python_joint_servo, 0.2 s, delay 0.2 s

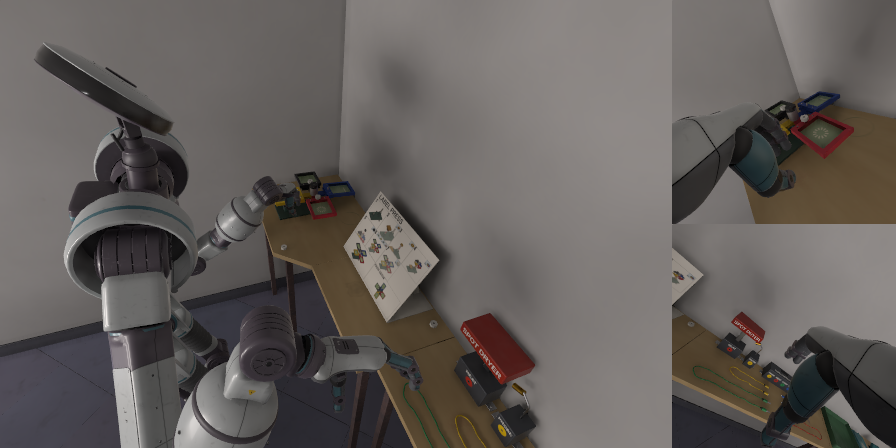R joints 1 43 55 141 50 -97 3, 396 -574 385, 27 -26 -93, 95 -11 30, 119, tips 21 -14 152, 30 130 154, 6 130 155. L joints 9 10 -3 139 -33 -105 58, 491 342 156, 28 11 -95, -37 -90 -21, 35, tips 21 -30 153, 34 -86 154, 9 -86 154. Torso joints 555. Base. Camera 200 -827 1019, 30 72 -62, 93 -36 3
right.servo_j([0.010, 0.759, 0.958, 2.458, 0.874, -1.688, 0.058])
right.gripper.move(0.119)
right.move_thumb(0.021, -0.014, 0.152)
right.move_index(0.030, 0.130, 0.154)
right.move_middle(0.006, 0.130, 0.155)
left.servo_j([0.158, 0.177, -0.053, 2.420, -0.583, -1.835, 1.010])
left.gripper.move(0.035)
left.move_thumb(0.021, -0.030, 0.153)
left.move_index(0.034, -0.086, 0.154)
left.move_middle(0.009, -0.086, 0.154)
torso.move(0.555)
base.move(0.000, 0.000, 0.000)

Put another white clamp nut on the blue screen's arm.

left.servo_j([0.091, 0.016, -0.148, 2.411, -0.801, -1.983, 1.193])
left.move_thumb(0.022, -0.031, 0.153)
left.move_index(0.034, -0.085, 0.154)
